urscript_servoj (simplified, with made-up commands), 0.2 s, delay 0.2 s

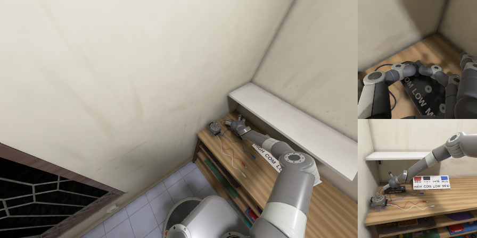R joints -2 88 43 66 -2 -11 40, 800 441 63, 57 60 -57, 73 -69 0, 5, tips 0 -15 158, 30 102 173, 0 13 160, -30 100 174. Torso joints 891. Base. Camera -18 214 954, 38 49 -78, 79 -61 0
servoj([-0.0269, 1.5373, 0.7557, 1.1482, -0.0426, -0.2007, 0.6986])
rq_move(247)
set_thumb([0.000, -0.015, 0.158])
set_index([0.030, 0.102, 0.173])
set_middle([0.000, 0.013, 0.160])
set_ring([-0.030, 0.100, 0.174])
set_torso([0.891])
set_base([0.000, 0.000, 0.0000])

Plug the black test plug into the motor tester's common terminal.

servoj([-0.0284, 1.5347, 0.7503, 1.1488, -0.0394, -0.1912, 0.6979])
rq_move(255)
set_thumb([0.000, 0.007, 0.143])
set_index([0.030, 0.094, 0.176])
set_middle([0.000, -0.021, 0.134])
set_ring([-0.030, 0.096, 0.176])
set_torso([0.890])
set_base([0.000, 0.000, -0.0003])
